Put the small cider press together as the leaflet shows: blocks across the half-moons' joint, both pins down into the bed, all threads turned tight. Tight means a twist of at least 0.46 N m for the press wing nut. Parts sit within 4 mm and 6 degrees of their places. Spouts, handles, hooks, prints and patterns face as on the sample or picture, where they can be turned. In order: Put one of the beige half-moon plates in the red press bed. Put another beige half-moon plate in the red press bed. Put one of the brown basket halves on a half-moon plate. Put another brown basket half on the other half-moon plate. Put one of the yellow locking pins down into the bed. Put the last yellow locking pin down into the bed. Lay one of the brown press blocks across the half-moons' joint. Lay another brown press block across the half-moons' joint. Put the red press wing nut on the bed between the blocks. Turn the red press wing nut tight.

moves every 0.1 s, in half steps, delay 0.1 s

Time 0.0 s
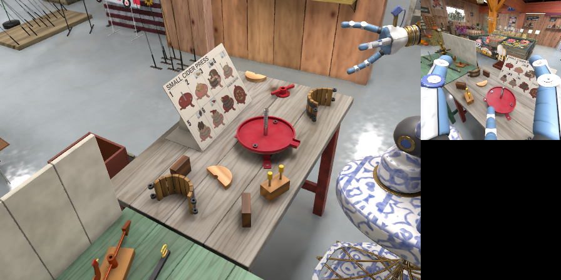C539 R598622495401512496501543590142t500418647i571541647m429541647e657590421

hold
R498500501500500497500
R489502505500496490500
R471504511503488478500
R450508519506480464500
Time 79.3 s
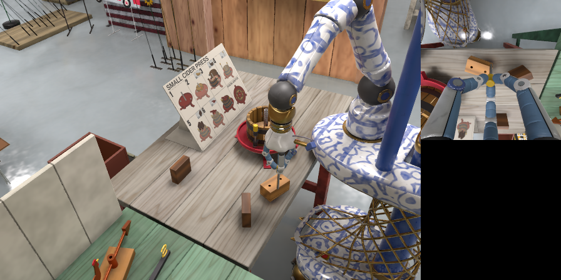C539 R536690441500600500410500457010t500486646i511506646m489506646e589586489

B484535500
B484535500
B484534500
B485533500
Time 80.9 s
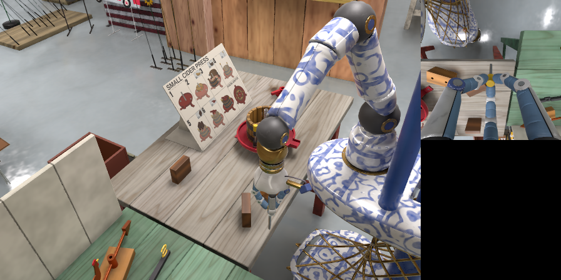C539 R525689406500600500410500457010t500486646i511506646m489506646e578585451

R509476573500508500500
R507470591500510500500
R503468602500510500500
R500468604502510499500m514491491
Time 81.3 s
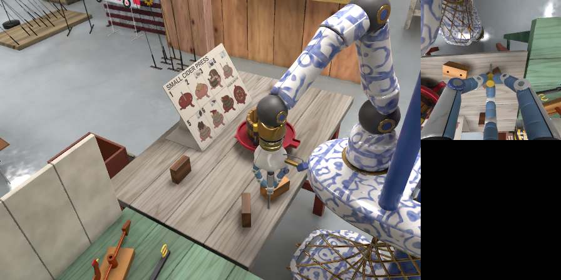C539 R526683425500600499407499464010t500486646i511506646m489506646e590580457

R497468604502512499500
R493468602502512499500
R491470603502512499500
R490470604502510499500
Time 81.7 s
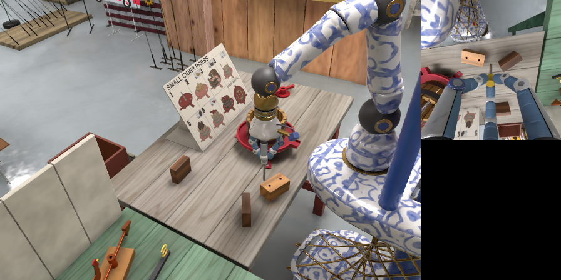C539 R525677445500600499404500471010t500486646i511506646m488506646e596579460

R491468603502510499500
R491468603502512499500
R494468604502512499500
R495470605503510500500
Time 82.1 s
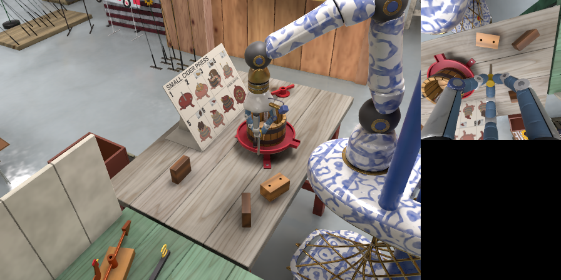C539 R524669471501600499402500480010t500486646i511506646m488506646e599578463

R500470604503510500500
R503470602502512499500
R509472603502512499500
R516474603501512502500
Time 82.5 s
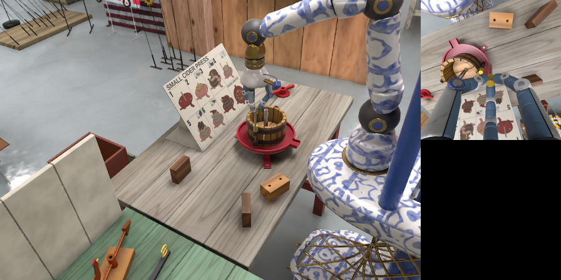C539 R524663494501600499401501488010t500486646i511506646m488506646e597579467

R524476604501512502500
R532480601502512499500
R541486599502512499500
R549492593502510499500
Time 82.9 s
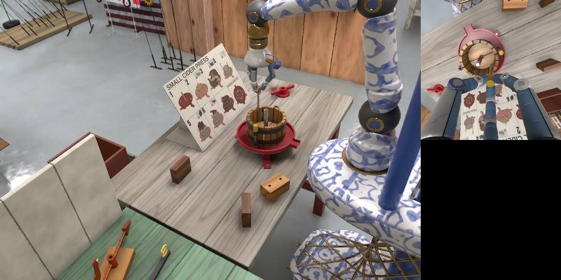C539 R530659514500600499400500496010t500486646i511506646m488506646e596579470

R561498589502510499500
R566508583502510499500
R567526575503510500500
R562542561502508499500
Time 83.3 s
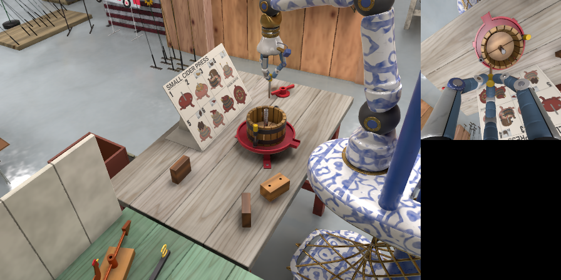C539 R545661535500600500400500505010t500486646i511506646m488506646e597580476

R544548537500506500500
R521542515
R507524502
R500508500502500499500
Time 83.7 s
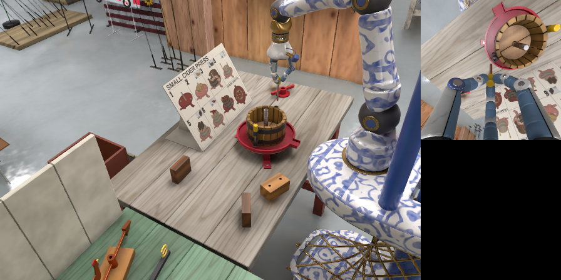C539 R552669540500600499400500508010t500486646i511506646m488506646e597581478

hold
hold
hold
R499502496
R497504492
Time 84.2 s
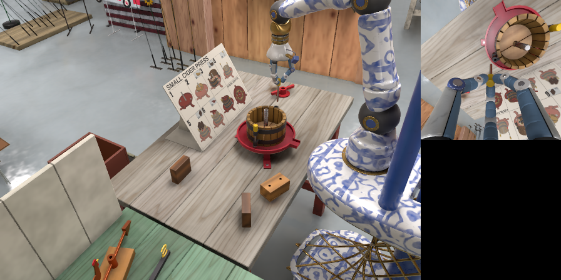C539 R551669540501600500400501508010t500486646i511506646m488506646e597581478

R496504491502500499500
R496502491
R496502491
R496504491t500513493i485491491m514492492
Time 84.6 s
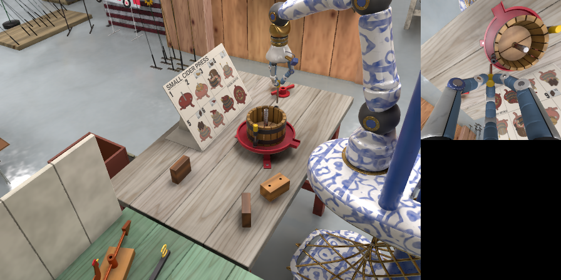C539 R550670538501600501400501508010t500486646i511506646m488506646e597580477

R494504492
R495504494
R498508494500500497500
R500510497
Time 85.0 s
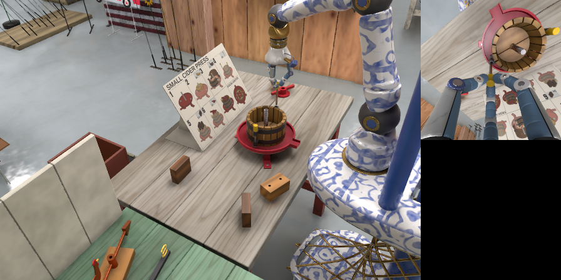C539 R549671536501600501400501508010t500486646i511506646m488506646e596580477

R500510500500500500500
R500510500
R502510499
R502510499
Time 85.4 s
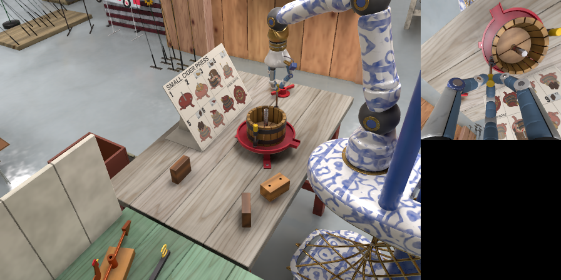C539 R549674536502600501400502508010t500486646i511506646m488506646e596581478

R500510500
R500510500
R500510500
R500510500
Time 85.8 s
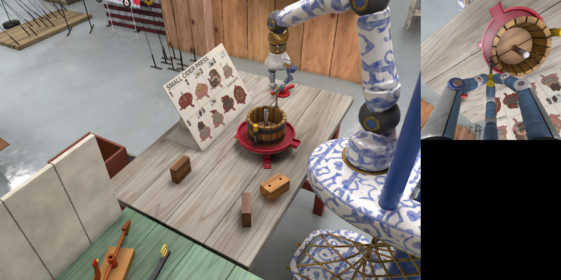C539 R549676536502600501400502508010t500486646i511506646m488506646e595581478

R500510500
R500510500
R500510500
R500510500
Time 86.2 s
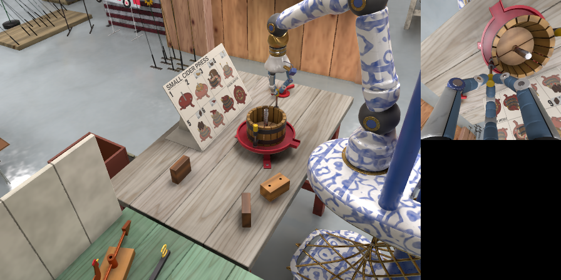C539 R549679536502600501400502508010t500486646i511506646m488506646e594581479

R500510500
R500510500
R500510500
R500510500
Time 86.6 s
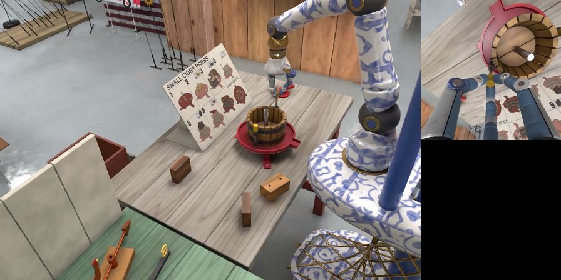C539 R549681536502600501400502508010t500486646i511506646m488506646e594582480

R500510500
R500510500
R500510500
R500510500
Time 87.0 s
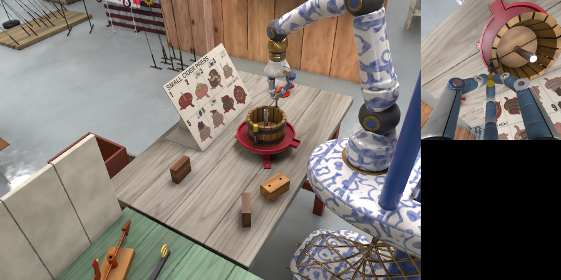C539 R549683536502600501400502508010t500486646i511506646m488506646e593582480

R500510500
R500510500
R502510499
R502510499
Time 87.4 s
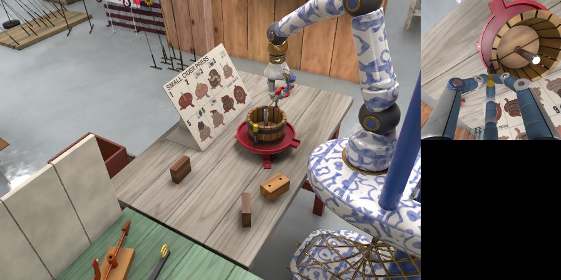C539 R549686536502600501400502508010t500486646i511506646m488506646e592582481

R500510500
R498510501
R498510501
R500510500
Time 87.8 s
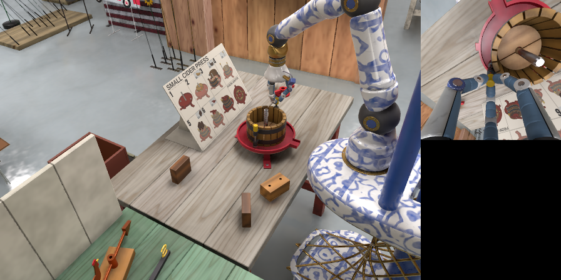C539 R549688536502600501400502508010t500486646i511506646m488506646e591583482

R500510500
R500510500
R500510500
R500508500
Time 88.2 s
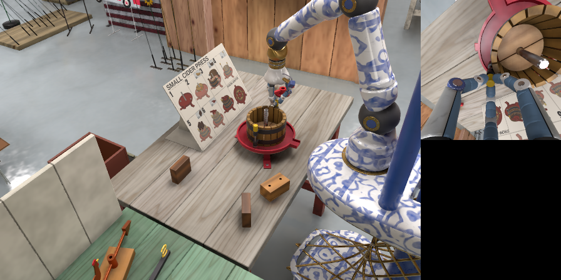C539 R549691536502600501400502508010t500486646i511506646m488506646e590583483

R500506500
hold
hold
R502498499t500510495i489494494m511493494
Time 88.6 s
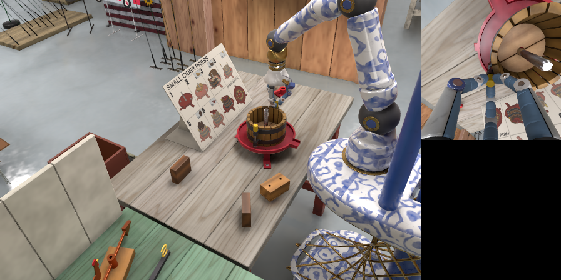C539 R549692536502600501400502508010t500486646i511506646m488506646e590584484

R502496499t500503498i496498498m504498498
R500494500t500499500i501500500m499500500
R500494500t500499500i501500500m499501500
R500492500t500499500i501501500m499501500
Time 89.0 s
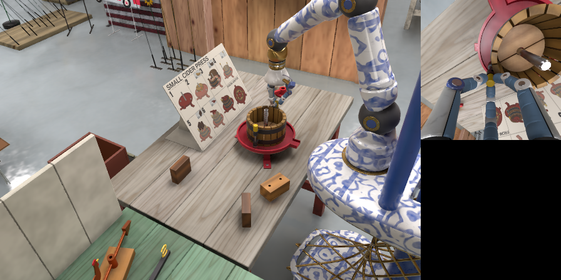C539 R549691536502600501400502508014t500485646i513507647m487507647e590583483

R500488500t500498500i502501500m498501500
R500486500t500494500i506504500m495503500
R500484500t500493500i507505500m493504500
Ri506504500
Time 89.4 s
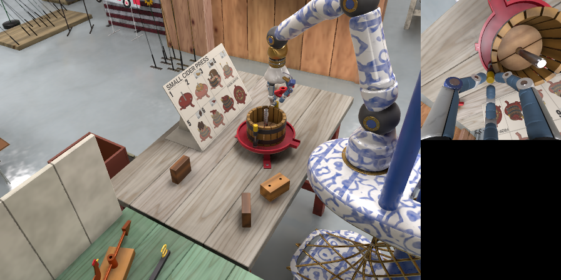C539 R549688536502600501400502508022t500480646i516509647m484509647e591583482

R501496502
Rt500499500
hold
R497496500t500497501i503501500m498501500
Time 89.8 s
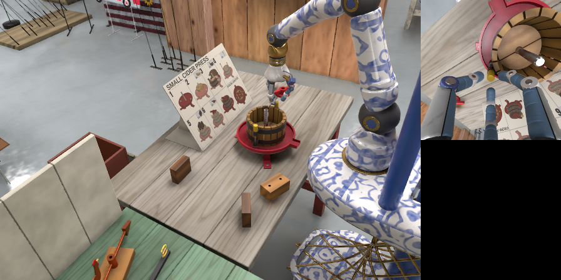C539 R549688536502600501400502508031t500477646i520512647m479512647e592583482

R492480499500502500500t500491501i507504500m493504500
R479466498501508502500t500487500i511506500m489506500
R447468492502522506500
R417480484503534510500
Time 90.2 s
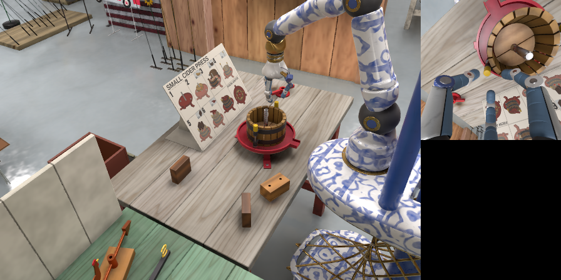C539 R546683536501600502401501513050t500466647i528516647m472516647e592582481

R401494473504542519500
R401504466507544527500m499501500
R406514460505544531500
R408520453504542532500
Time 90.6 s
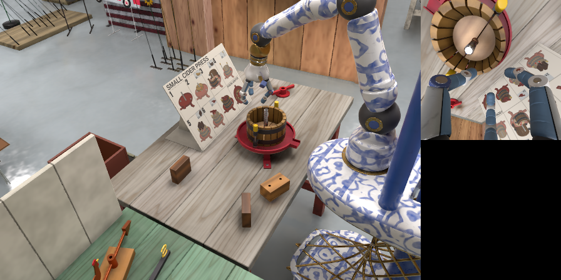C539 R521682529484598508413482546057t500463646i532518647m468518647e587583478

R412522448501542532500
R416524443499542528500
R416524440494542522500
R418526439489540513500
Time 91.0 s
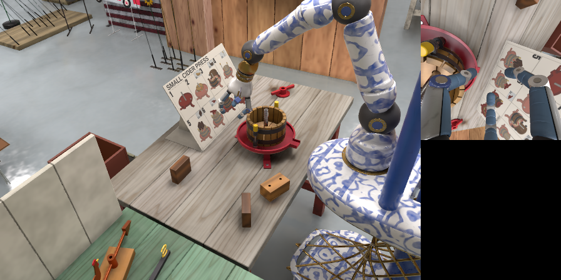C539 R502687517469594514437469571058t500463646i532518647m468518647e581585475

R419528438485540503500
R418528436482540496500
R417528434481542487500e413550470
R417528437481542481500
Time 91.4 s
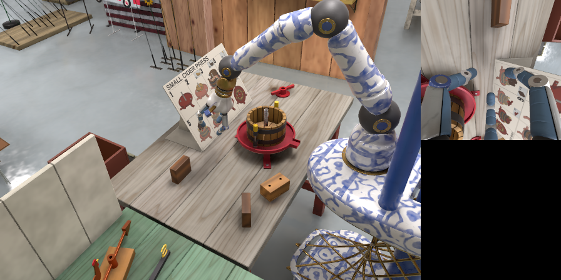C539 R486693504474596511458478588058t500463646i532518647m468518647e569590471

R414528437482542479500
R415528438483544480500
R416528443487542485500
R419528448491540487500
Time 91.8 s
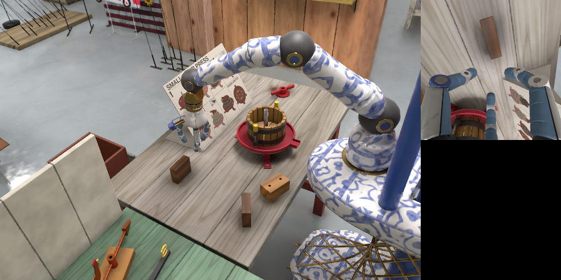C539 R466700489494600503491496600058t500463646i532518647m468519647e544612465

R436526460494532492500
R455520473497522500500
R479508488
hold
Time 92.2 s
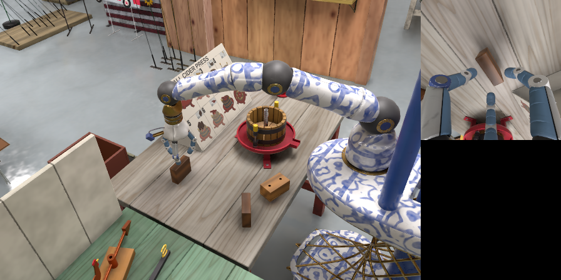C539 R456704482498600501508499600058t500463646i532518647m468519647e535627464

hold
hold
R505510496
R508522491500498500500
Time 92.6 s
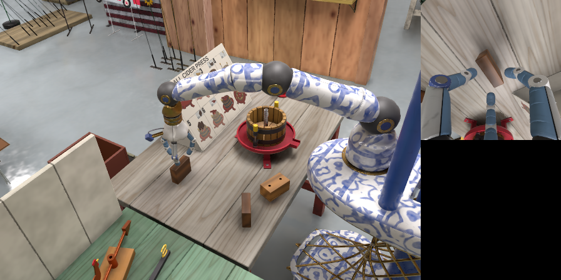C539 R456705482498600501508499600058t500463646i532518647m468519647e535626464

R507528492
R503530498
R501528502
R498522501
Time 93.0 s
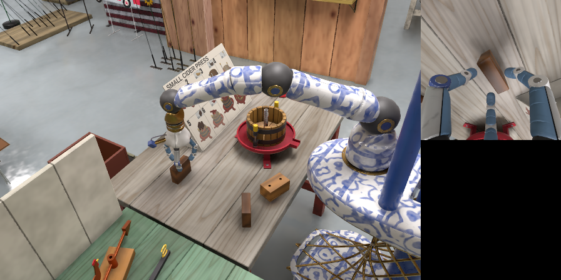C539 R457712481498600501507499600058t500463646i532518647m468519647e535628463

R498512501
hold
R500500500
hold
Rt500509500i491495500m507496500
Ri489494500
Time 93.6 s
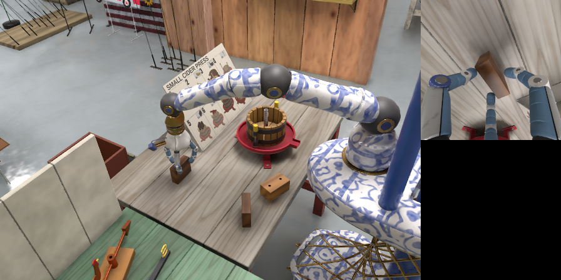C539 R457713481498600501507499600057t500463646i532518647m468518647e534629464

hold
Rt500502500m503498500
Ri496498499
Rt500501500i494497498
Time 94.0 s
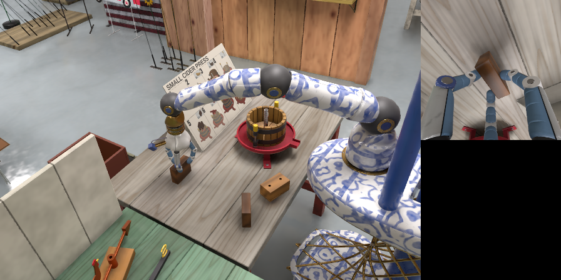C539 R457713481498600501507499600041t500471647i523514647m474514647e534629464

Rt500502500i492496497m503499499
Ri491495496
Rt500503500i491494496m505500499
Ri491494496m506501499
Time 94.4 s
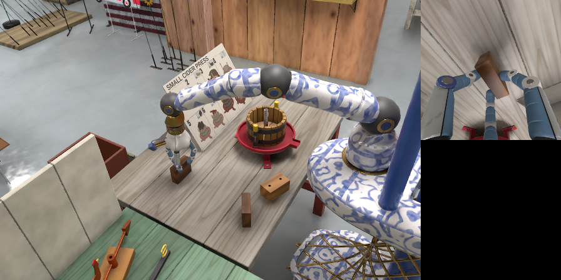C539 R457713481498600501507499600039t500471647i522513647m474513647e534629464

hold
hold
R501480502
R504460502500496500500
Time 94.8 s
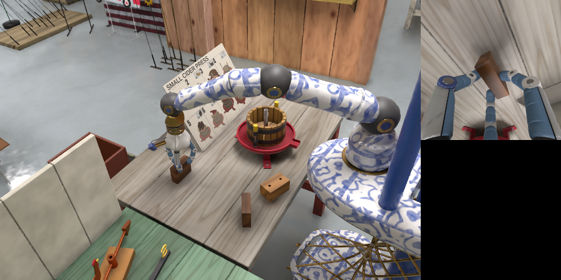C539 R457713481498600501507499600039t500472647i522513647m475514647e535628464

R522440509500486500500
R542426516500476500500
R561424525500466500500
R571432530500460500500
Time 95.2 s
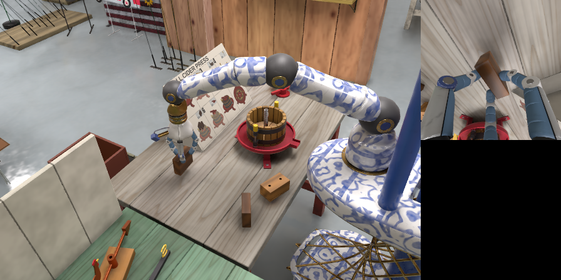C539 R463699484497600501494499600039t500472647i522513647m475514647e543614465

R576438533500456497500
R580442535500454497500
R583446536500452497500
R582450534500452497500
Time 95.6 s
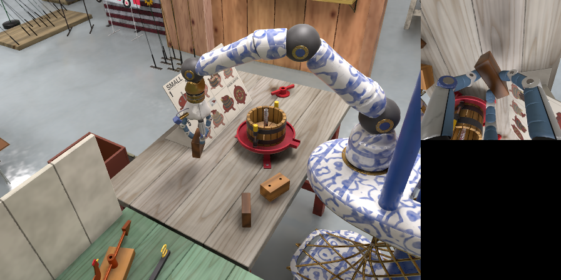C539 R480687491497600500461499592039t500472647i522513647m475514647e557598468

R582452534500452497500
R582454534499452498500
R583456536499452498500
R583458538499452498500
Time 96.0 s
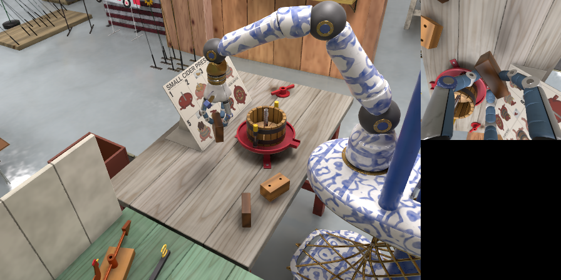C539 R498676498497600500431498572039t500471647i522513647m475514647e574587471

R580462535500454497500
R580466535500454497500
R583470536499452498500
R583478536499452498500
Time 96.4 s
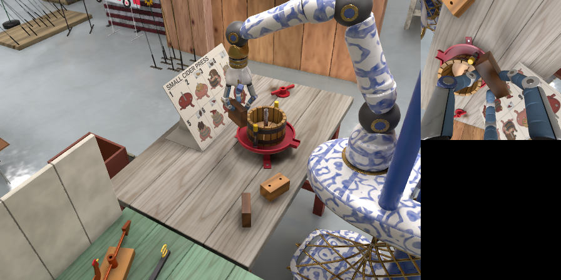C539 R516669506498600499410499543039t500471647i522513647m475514647e588582471

R579496534502454499500
R572512531502458499500
R549526523499472498500
R524532512499486498500
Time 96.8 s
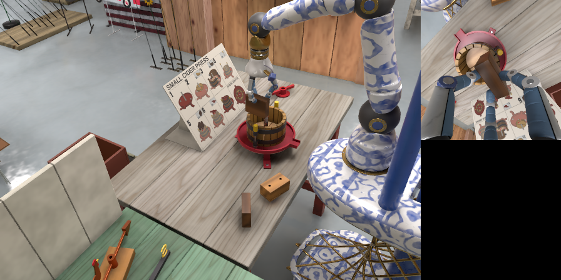C539 R532669513498600499401498512039t500471647i522512647m475514647e596579470

R507522502
R503506500
hold
hold
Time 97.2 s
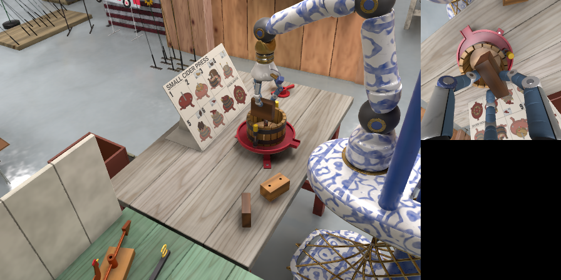C539 R534673514499600498400499508039t500471647i522512647m475514647e595580471

R498510501502498499500
R500522503505498496500
R501528504505498496500
R501530502503498498500
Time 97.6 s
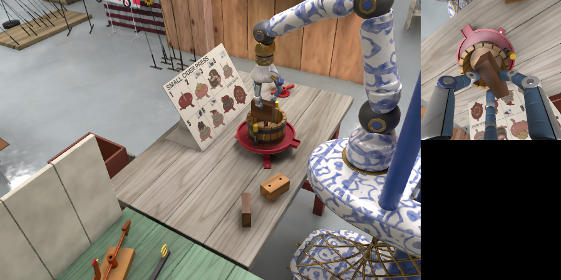C539 R534677514501600501400501507039t500471647i522512647m475514647e593580472

R501536502
R500540500502500499500
R500542500
R502542499
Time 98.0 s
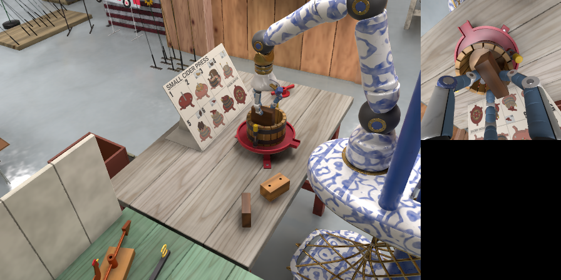C539 R534684515502600502400502506039t500471647i522512647m475514647e591581473

R503536500
R500530500
R500522500
R500514500
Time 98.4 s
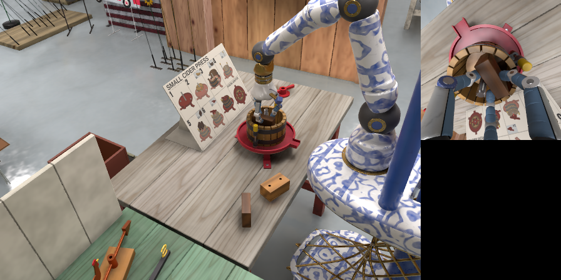C539 R534693515502600502400502506039t500471647i522512647m475514647e586583475

R500506500
hold
hold
Rt500492500i506503500m498501500
Rt500487499i510506500m496502500
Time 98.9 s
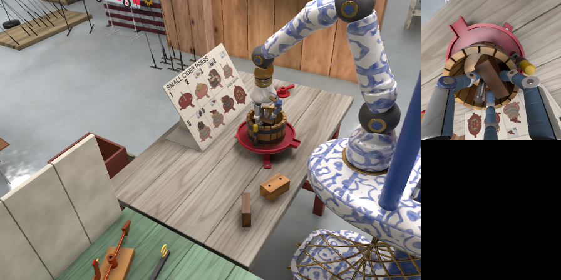C539 R534694515502600502400502506039t500471647i522513647m475514647e586583475

Rt500484499i512507500m495503500
Rt500496500i513508500m498501500
R500502500t500505500m501500500
Rt500508501i508505502m502499500
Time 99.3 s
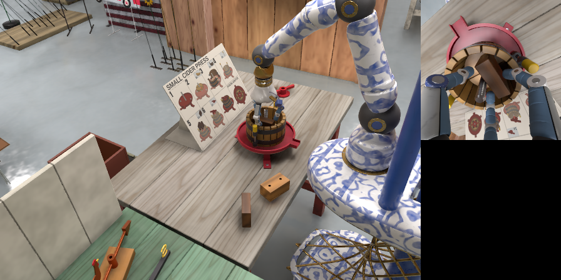C539 R534694515502600502400502507056t500459647i530517646m471516647e586583476

Ri504503503
Rt500503500i499500503m501499500
Ri495497503
Ri493496503
